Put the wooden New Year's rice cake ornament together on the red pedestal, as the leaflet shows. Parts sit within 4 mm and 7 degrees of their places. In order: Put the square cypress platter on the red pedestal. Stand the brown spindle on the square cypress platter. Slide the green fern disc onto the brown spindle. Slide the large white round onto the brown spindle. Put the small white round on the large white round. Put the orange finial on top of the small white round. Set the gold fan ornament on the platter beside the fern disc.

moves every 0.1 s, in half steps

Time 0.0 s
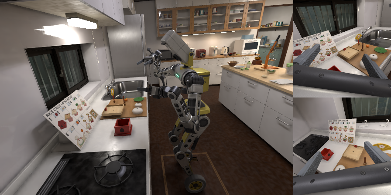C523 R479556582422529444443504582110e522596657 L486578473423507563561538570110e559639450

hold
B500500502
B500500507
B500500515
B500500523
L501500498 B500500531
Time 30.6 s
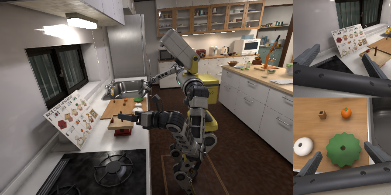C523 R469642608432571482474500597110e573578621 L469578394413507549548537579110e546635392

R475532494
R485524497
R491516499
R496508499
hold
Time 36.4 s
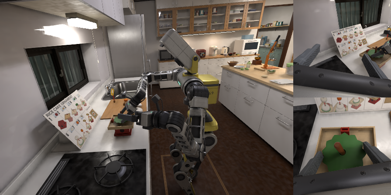C523 R442631475432570481474501597105e491581556 L469578394413507549548537579110e546635392

R502530501
R500516500
hold
R500502500
hold
hold
R500500500500500500510
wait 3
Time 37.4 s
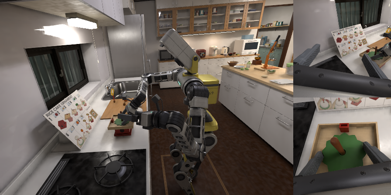C523 R442634475432570481474501597105e491583556 L469578394413507549548537579110e546635392

hold
hold
hold
hold
R521480505e500480510
R541460512500498500500
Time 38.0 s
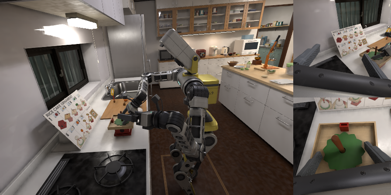C523 R445631476431570481474501597110e491582556 L469578394413507549548537579110e546635392

R553450529500496500500
R556456545501492498500
R546476570501484498500
R535498592501476498500
R528512604501472498500e561498630
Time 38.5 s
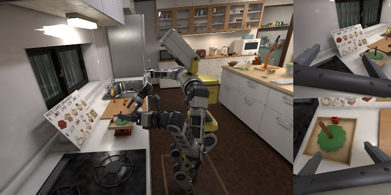C523 R456625493435571472461500592110e497576576 L469578394413507550548537579110e546635392

R527518606501470498500e576492627
R527520603501470498500
R527520603501472498500
R527524603501472498500
R525528602501472498500
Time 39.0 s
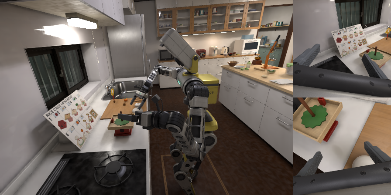C523 R463631521446572456437500578110e520576607 L469578394413507550548537579110e546635392

R525530599501472498500e598490558 Le500502500
R524530594501472498500
R518526574502478501500
R513522554502484501500
R508516533501490498500
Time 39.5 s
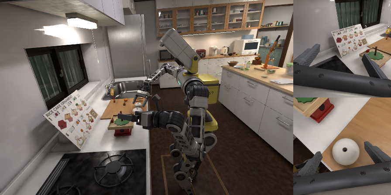C523 R468637541455572447424500565110e541576618 L469578394413507549548537579110e546635392

R506508519501494498500
R504504508
hold
hold
R490518490
